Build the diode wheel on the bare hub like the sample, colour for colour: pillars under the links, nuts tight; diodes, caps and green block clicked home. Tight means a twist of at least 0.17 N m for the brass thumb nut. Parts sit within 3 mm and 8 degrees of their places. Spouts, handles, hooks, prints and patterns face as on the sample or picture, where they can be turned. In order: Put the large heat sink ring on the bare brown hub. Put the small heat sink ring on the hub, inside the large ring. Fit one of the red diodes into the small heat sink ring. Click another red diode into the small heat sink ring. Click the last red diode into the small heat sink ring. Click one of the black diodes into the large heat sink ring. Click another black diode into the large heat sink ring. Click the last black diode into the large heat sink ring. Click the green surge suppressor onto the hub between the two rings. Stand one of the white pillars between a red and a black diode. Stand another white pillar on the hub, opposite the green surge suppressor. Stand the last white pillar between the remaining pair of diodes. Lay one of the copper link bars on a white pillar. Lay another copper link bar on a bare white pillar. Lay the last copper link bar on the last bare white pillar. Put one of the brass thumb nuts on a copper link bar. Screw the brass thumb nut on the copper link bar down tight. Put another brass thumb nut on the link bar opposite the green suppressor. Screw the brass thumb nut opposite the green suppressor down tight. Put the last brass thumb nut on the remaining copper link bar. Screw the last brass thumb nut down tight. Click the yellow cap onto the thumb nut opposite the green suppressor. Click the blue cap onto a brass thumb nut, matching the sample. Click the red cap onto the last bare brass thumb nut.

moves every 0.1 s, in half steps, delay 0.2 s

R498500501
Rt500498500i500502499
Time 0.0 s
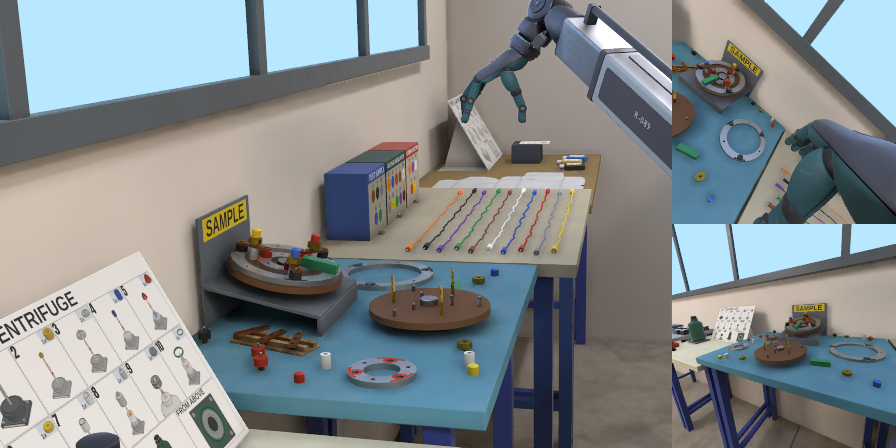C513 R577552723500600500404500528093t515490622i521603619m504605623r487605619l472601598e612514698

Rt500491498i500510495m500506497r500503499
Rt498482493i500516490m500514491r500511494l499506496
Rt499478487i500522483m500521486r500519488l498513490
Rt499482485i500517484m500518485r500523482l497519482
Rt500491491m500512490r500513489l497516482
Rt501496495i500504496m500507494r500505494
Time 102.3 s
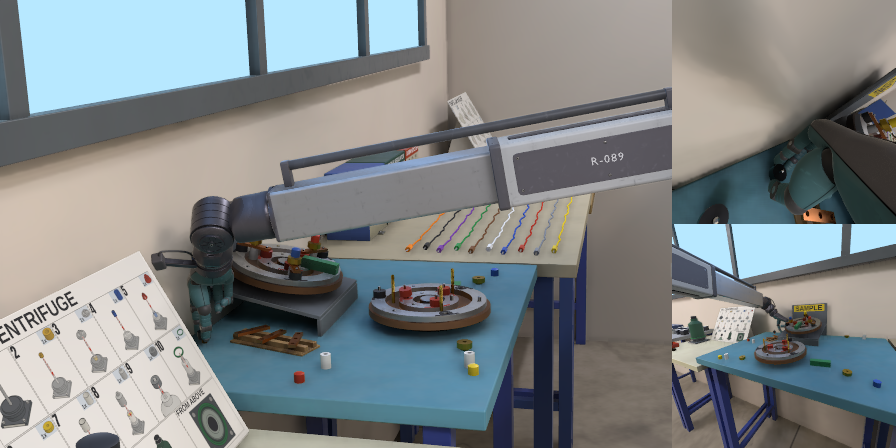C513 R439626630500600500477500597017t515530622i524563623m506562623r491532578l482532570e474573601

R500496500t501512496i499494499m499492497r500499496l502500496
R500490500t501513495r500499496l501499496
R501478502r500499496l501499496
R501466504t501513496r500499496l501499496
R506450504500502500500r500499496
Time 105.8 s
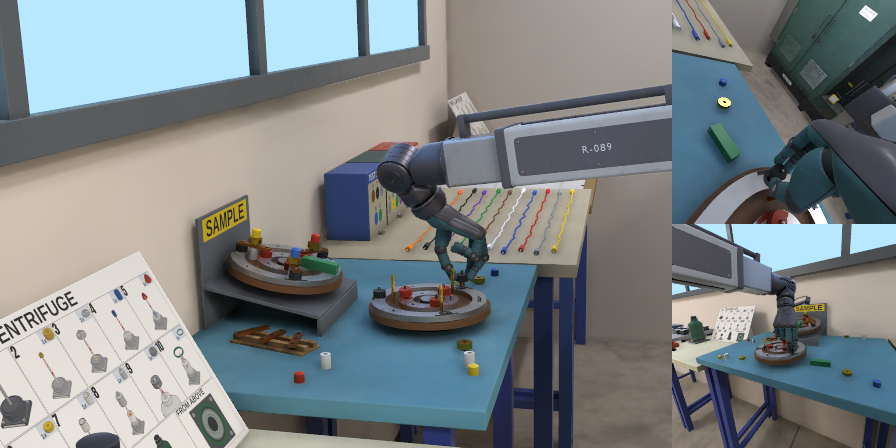C513 R552615661500600500599500515015t515532622i524563623m506561623r492528565l483531557e546562640

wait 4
R498500501
hold
hold
R496504499
R496508499
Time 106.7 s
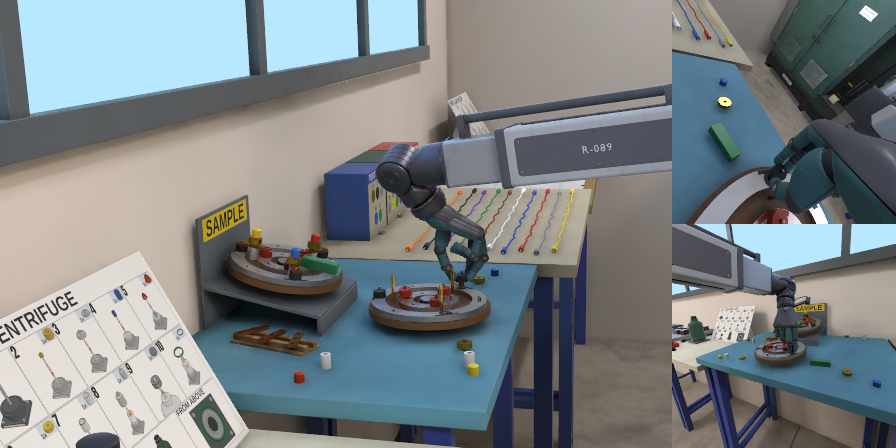C513 R552615661500600500599500515015t515532622i524563623m506561623r492528565l483531557e546562640

R496508499
R498508501
R498508501
R498510501t500512496m500490496
R498512501499500498500t500514495i499494498
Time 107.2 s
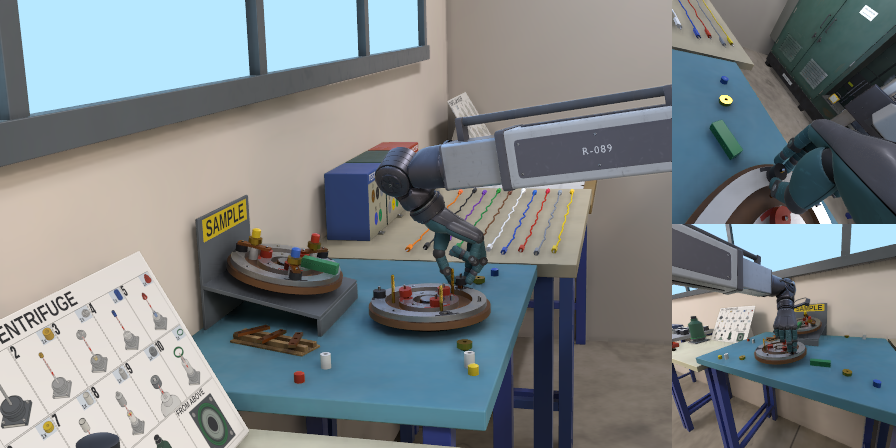C513 R551617660500600500599500515015t515532622i524563623m506561623r492528565l483531557e545563639

R498514501t500516495i499493498m500489495
R498516501500500500500t500517494i499493498m499488495
R499516503
R497516503
R496514501
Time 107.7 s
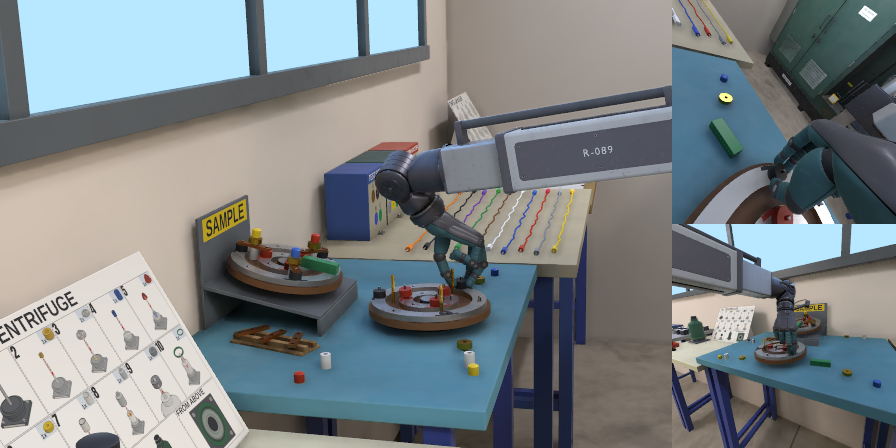C513 R551619660501600500599499515014t515532622i524562622m506561623r492528565l483531557e545565639

R498514501
Rt502519493i499493498m500491496
hold
hold
hold
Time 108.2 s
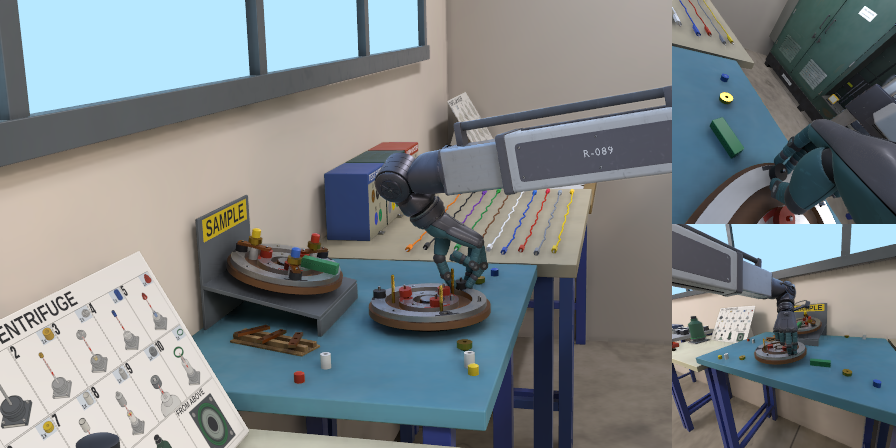C513 R551619660501600500599499515014t515532622i524562622m506560622r492528565l483531557e545566639

R498508501t501510497i499497499m500495499r500500499
R498502501t499500500i500499500m500500501r500499500l500499500
Rt500499500i500501500m500501500r499500500l500500499
Rt500499500r500500499l500501500
Rt500499500i500501500m500501500r500501500l500501500
Ri500501500m500502500
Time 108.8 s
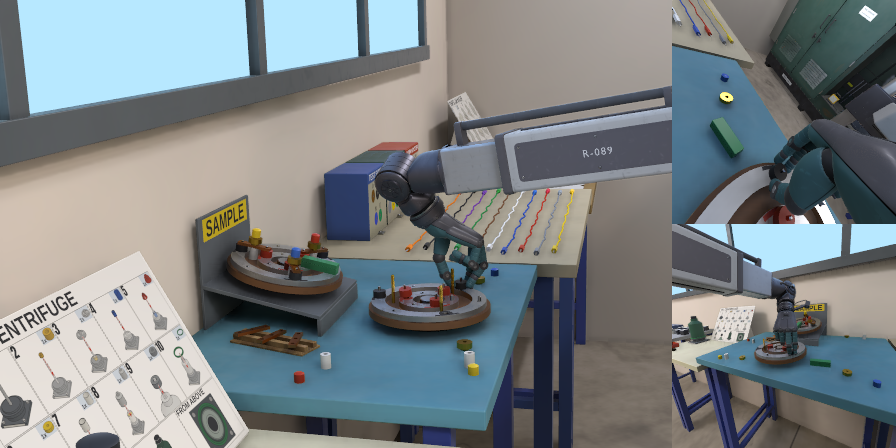C513 R551619660501600500599499515017t515531622i524563622m506561623r492528565l483530556e545565639

R499498503t500497500i500503500m500504500
R499494503m500505500
R499486503t500497500r500500501l500500502
R499480503m500503501r500501506l500500508
R498480501501500502500r500501507l500500506
R498486501i500501501r500501504l500501508
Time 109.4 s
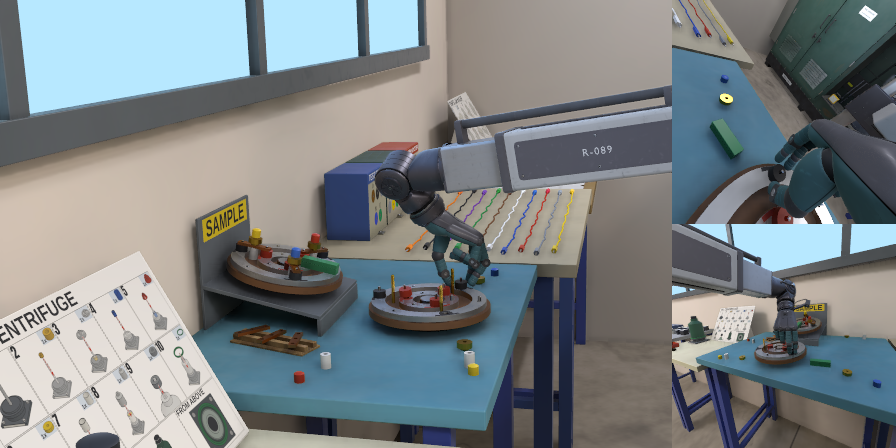C513 R551617660501600500599499515024t515527622i524567622m506566622r492529566l483531556e545564639

R499492503r499502506l500501507
Rr500501503l500501506
Rm501501500r500501503
Rr500500502l500501502
Rl500501502
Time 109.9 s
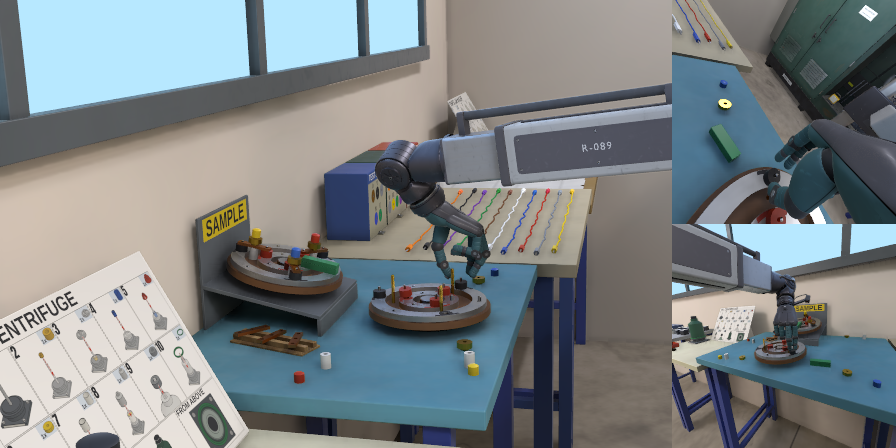C513 R551614661500600500599500515027t515526622i524568623m506568623r492531576l482532568e545561639

hold
Rl500500502
hold
Rt500502500i499495500m500498500l500500501
Rt500505500i500492499m500495500
Rm500495500
Rt500505500i500495499m500495500
Rt500504500i500495499m500495500
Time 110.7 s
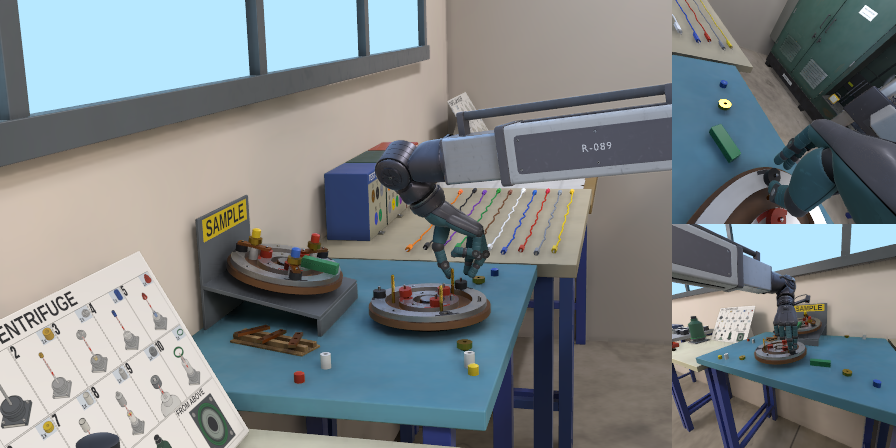C513 R551614661500600500599500515022t515528622i524564623m507567623r491531578l482532570e545561639

Rt500504500i500496499m500495500
Rt500504500m500495500
Rt500504500i500496499m500495500
Rt500505500m500495500
Rt500505500i500497499m500495500
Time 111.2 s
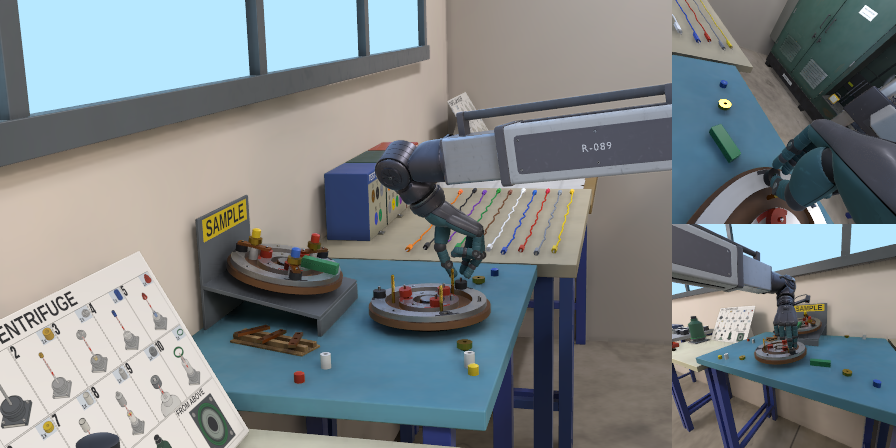C513 R551614661500600500599500515006t515536622i524556621m507558623r491531578l482532570e545561639

Rt500505500m500496500
R500504500t500505500
R500506500t500504498i499498499m499497498r500500499
R498508501t501510495i498495498m499494497r500499497l501500497
R498510501t501507497i499495499m499495498r500499496l501499496
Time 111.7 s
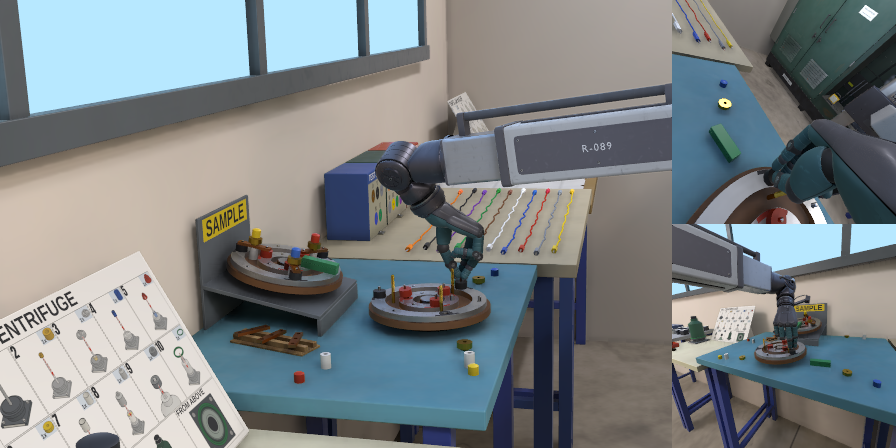C513 R551615660500600500599500515000t515542622i524552620m507552623r491531578l482532570e546561639

R500512500r500499496
R501514502m500499500r500499496l501499497
R501518502r500499496l501500498
R500522500r500500497
R500524500
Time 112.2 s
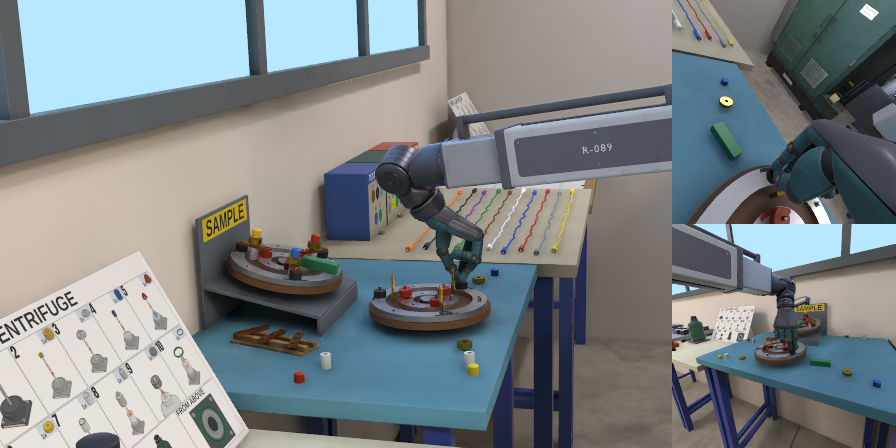C513 R551616661499600501599500515000t516543621i524551620m506548622r492530574l482531566e545563639

R501526502497500499500r500500498
hold
hold
R501514502t500503499i499499499m500502500r500500499
R501502502t499494501i501507502m501510502r500501502l500500502
R501494502t499484502i500516503m501519502r500501503l499501504
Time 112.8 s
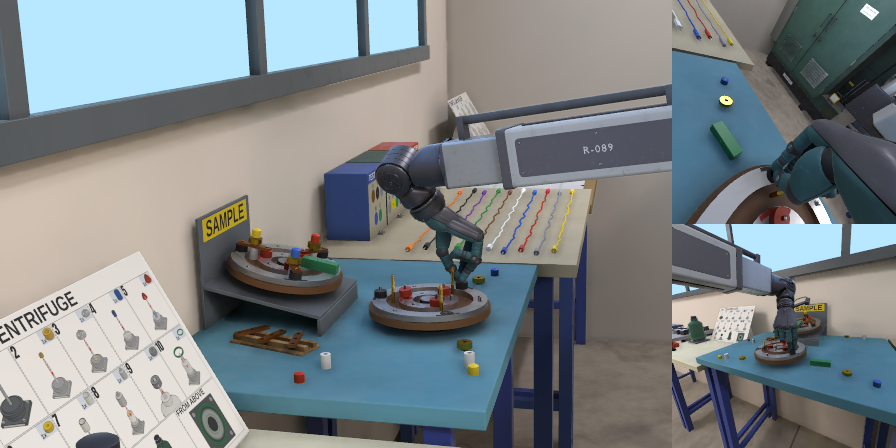C513 R551616660499600500599501515000t516544620i524551620m506548621r492530572l483531564e545563640

R498484501t499481502i501518503m500519501r499501504
R493470498500498500500i499513501m500514500
R481460494502492499500r500501503l500501502
R461458483502482499500m500502500
R437460474503472501500l501500503
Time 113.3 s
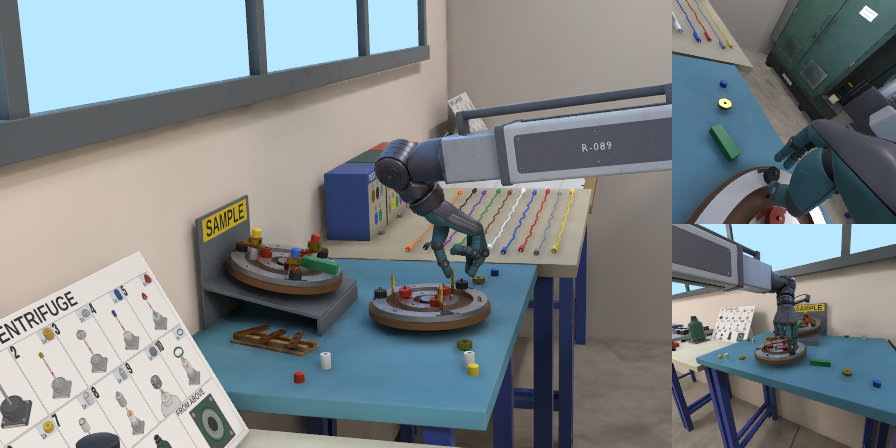C513 R551614660500600500599500515024t515528622i525568623m506567623r491531576l482532568e545560639

R411468466505462503500
R393476457505454503500l500500501
R386488453505450503500
R383494452506448504500
R381498452504448505500
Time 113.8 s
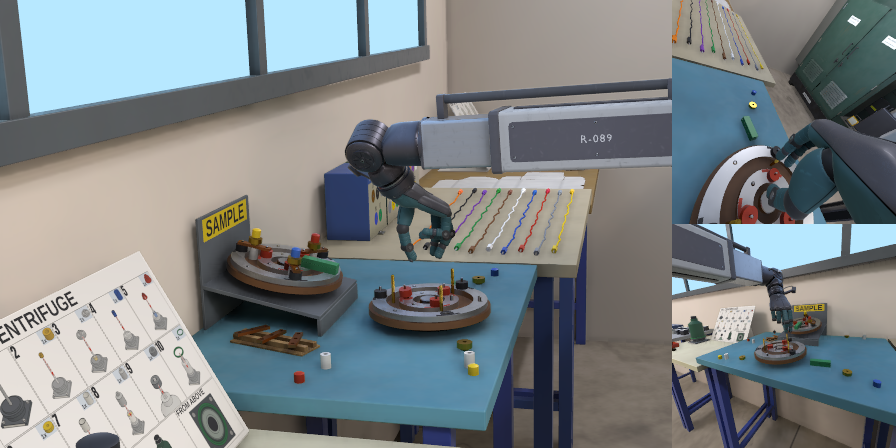C513 R532602652498600503590500544032t515524622i524571623m506571623r492532579l482532571e532552625

R382500454504448505500
R382502454504446507500
R384502454502446508500
R384502454502448508500
R384500454502448508500
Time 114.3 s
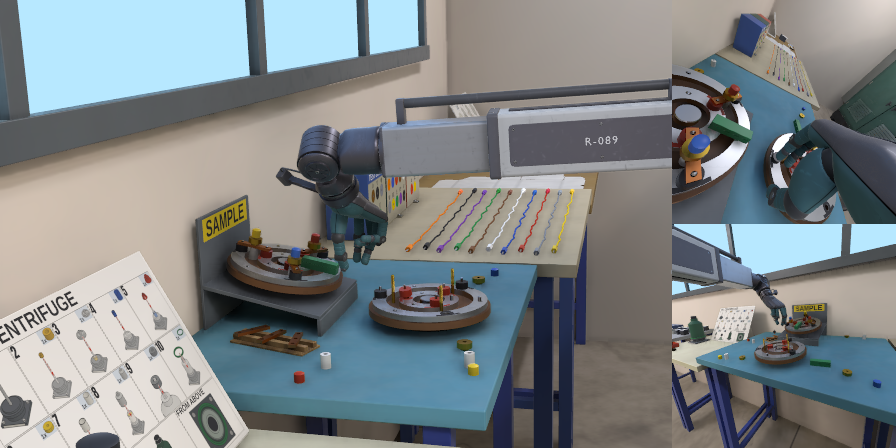C513 R500602639493600505558500581032t515524622i524571623m506571623r492532579l482532570e515551606

R384502454501448508500
R383504456501448508500
R383508456501448508500
R385514455499448509500
R387524457497448509500
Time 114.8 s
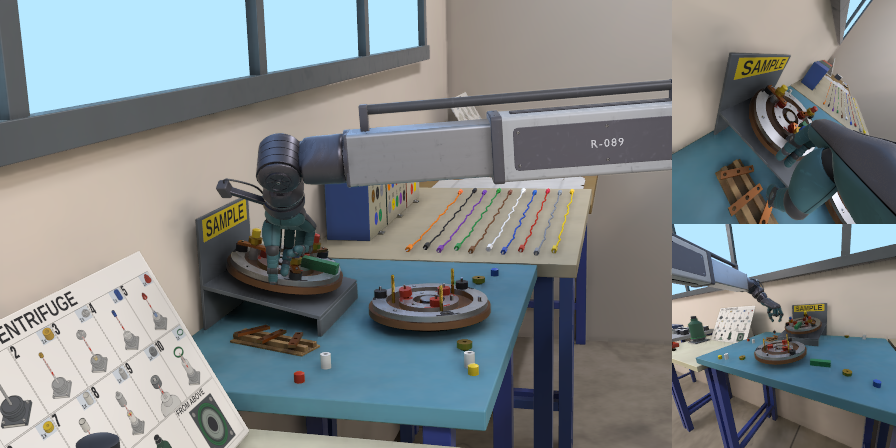C513 R468602625486599502513500599032t515524622i524571623m506571623r492532579l482532570e500552594

R392534459497450509500
R412544468498460507500
R436550479498472507500
R463550489497482505500
R482546495499492503500
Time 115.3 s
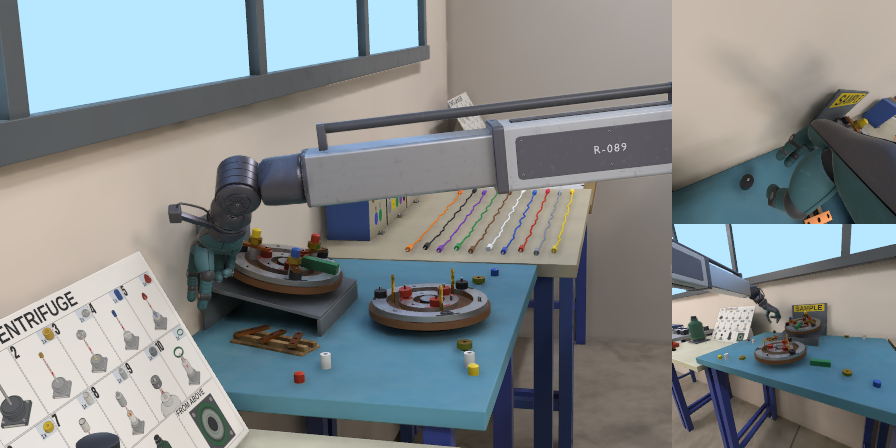C513 R439609612481598493468500595032t515524622i524571623m506571623r492532579l482532570e485559589

R494534500
R499522503
R501512504
R501506504
R501502502500498500500
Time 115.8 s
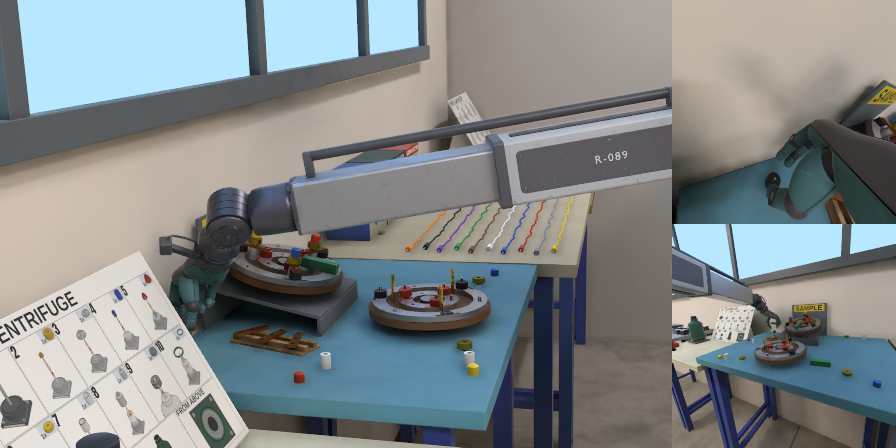C513 R433619610480598491461500592032t515524622i524571623m506571623r492532579l482532570e482568589

hold
hold
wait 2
R501506502
R501512504
R501518504499502503500
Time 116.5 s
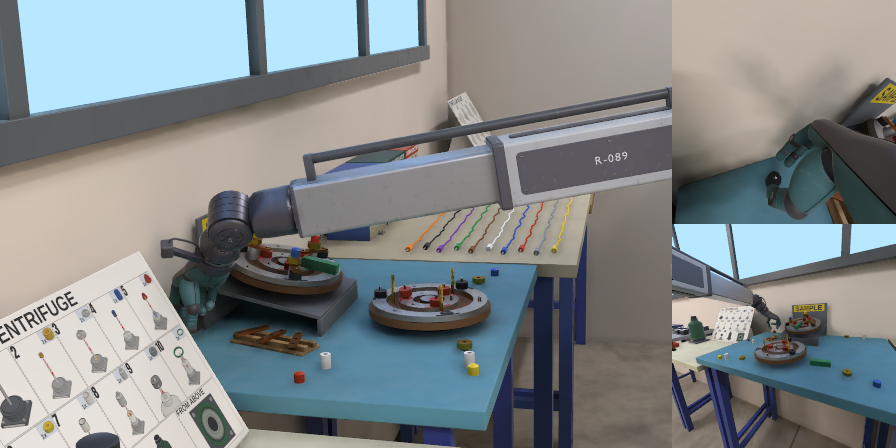C513 R433620610480598491460500592032t515524622i524571623m506571623r492532579l482532570e482569589

R501522502
R501522502500500500500
R499516503
R499510503
R501506502
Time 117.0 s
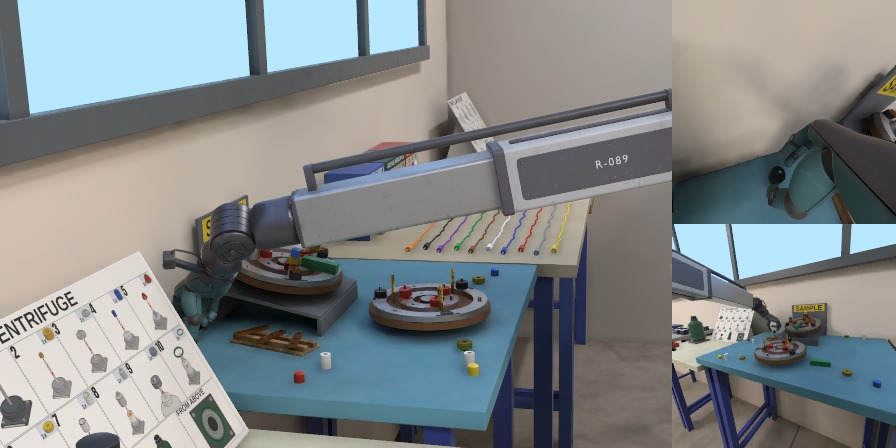C513 R433625610479597491461500592032t515524622i524571623m506571623r492532579l482532570e483573589

hold
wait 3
Rt500503500i500498500m500498500
Rt500506500i500494500m500495500
Rt500506500m500495500
Rt500506500i500494500m500495500
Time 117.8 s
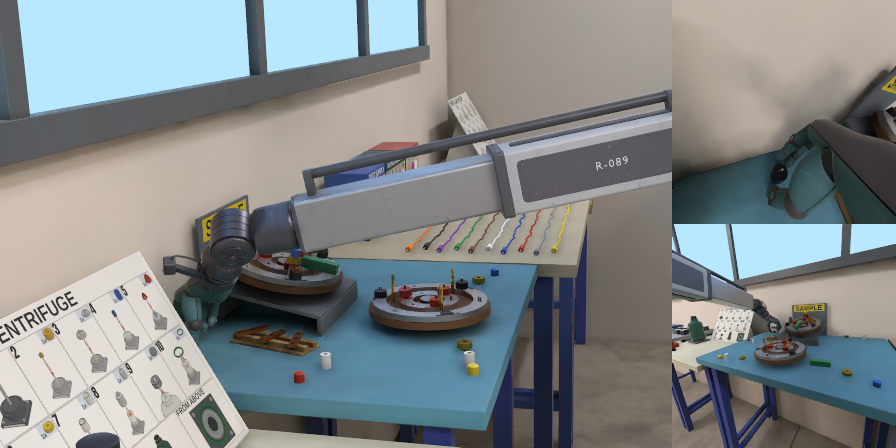C513 R433627610479597491460500592031t515524622i524571623m506571623r492532579l482532570e483575589

Rt500505500i500494500m500495500
Rt500505500i500494499m500495500
Rt500501499i500499500m500499500
Rt501509496i499497499m500497498r500499498l501500499
Rt502516494i499494499m500494497r500499496l501499496
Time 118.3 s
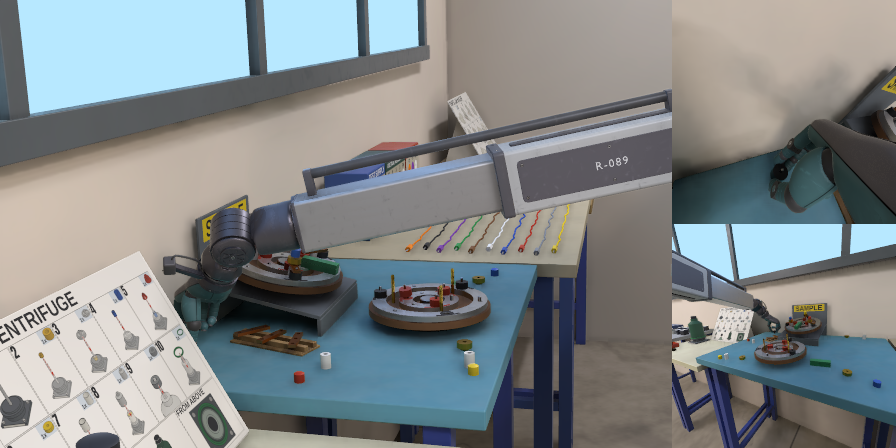C513 R433627610479597491460500592017t515531623i524563623m506563623r492532579l482532570e483575589

Rt502520493i498490498m499491496l502499496
Rt502518493r500499496l502499496
R501496502m499490496r500499496l501499496
R501490502r500499496l501499496
R501480502m500491497r500499496l501499496
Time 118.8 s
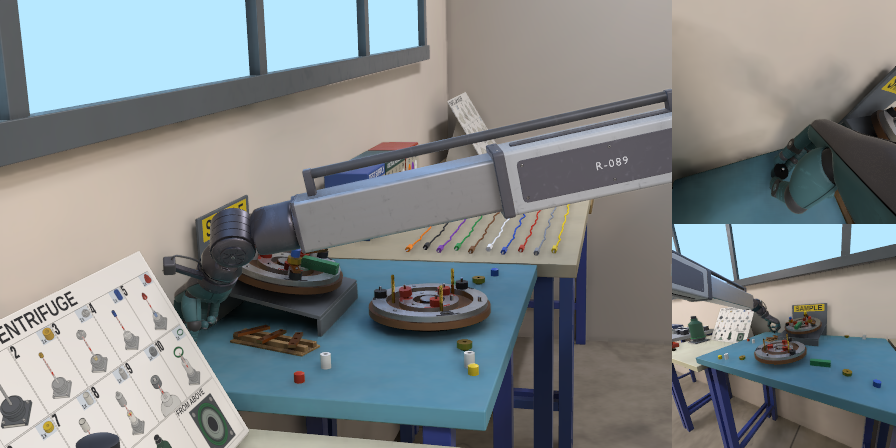C513 R433627610479597491460500592014t515533622i524562623m506563623r492531575l483531566e483575589

R503468501500502500500m500492497r500499496l501500496
R511454503500506500500
R525444505500510500500r500499496l500500498
R546440506500518500500
R566442510500528500500r500500496l500501498
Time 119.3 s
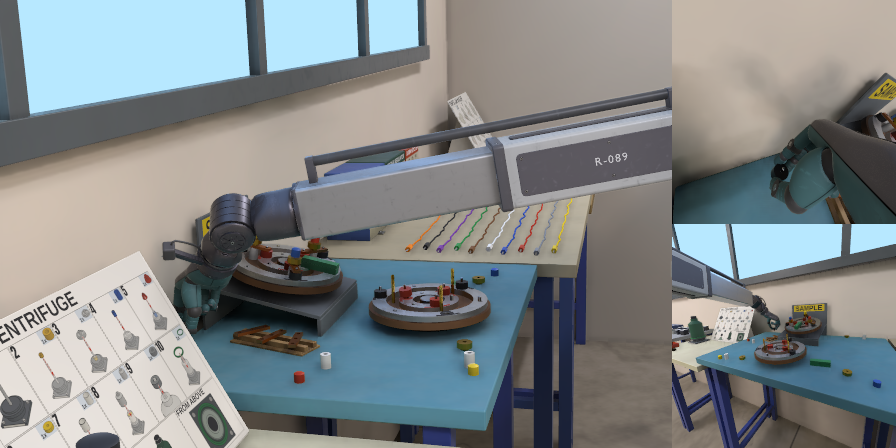C513 R434620611479597491462500593014t515533622i524562623m506562623r492529569l484530560e484569589

R588452511500536500500
R603460513499544498500
R612470514499548498500r500500497
R614478514499548498500
R616488513499548498500
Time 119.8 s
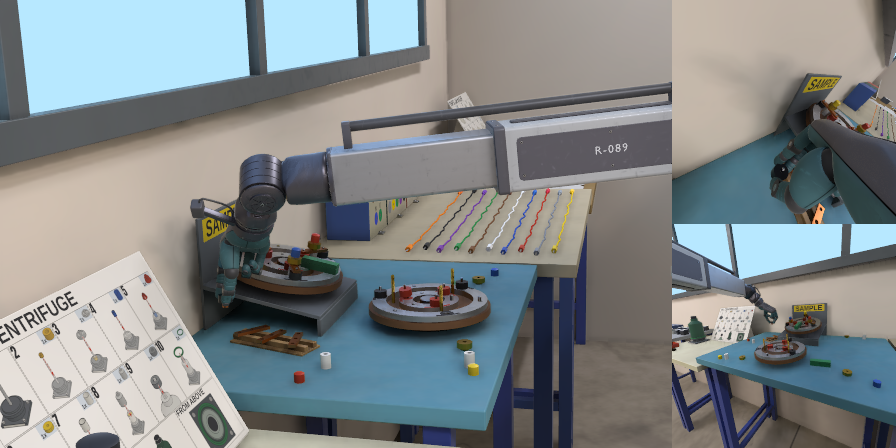C513 R454605613477597497490500599014t515533622i524562623m506562623r492529566l483531557e497556586

R616492515499550498500
R614496515499550498500
R614498514499550498500
R614500514501550497500
R614502515501550497500
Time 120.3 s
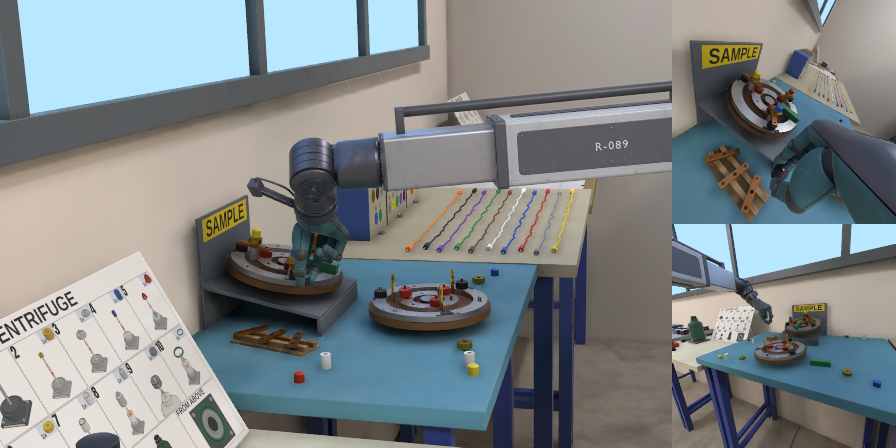C513 R486602617478597507535501594014t515533622i524562623m506562623r492529564l483531556e515553585

R616506515499550496500
R614510515499550496500
R612516516499550498500
R608524515499548498500
R590532511499540498500
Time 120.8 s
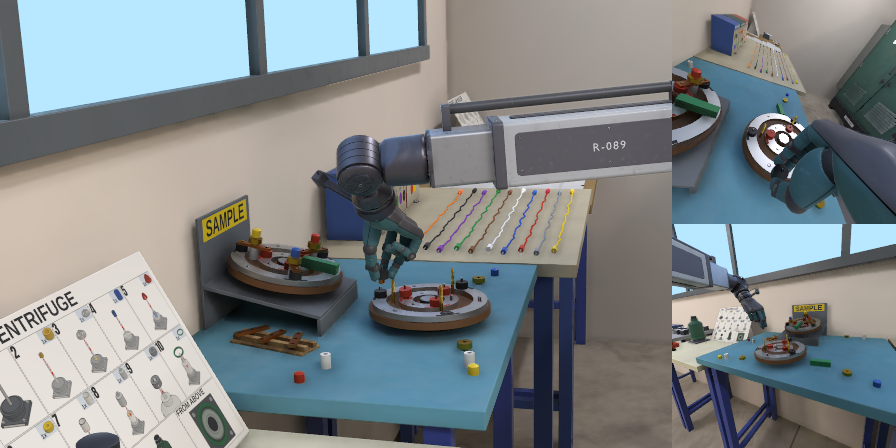C513 R514602620483597515570501572014t515533622i524562623m506562623r492529564l483531556e532553589

R566540510499530498500t501517494
R542542507499518498500
R520538504499510498500
R507528502
R503520501
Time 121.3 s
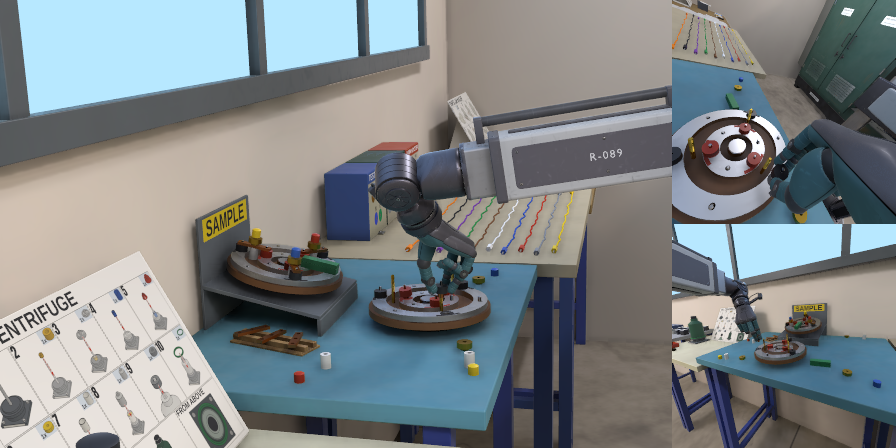C513 R539611624490597521591501542014t514533622i523562623m506562623r492529564l483531556e545560595

R501512502
R499506503
hold
hold
hold
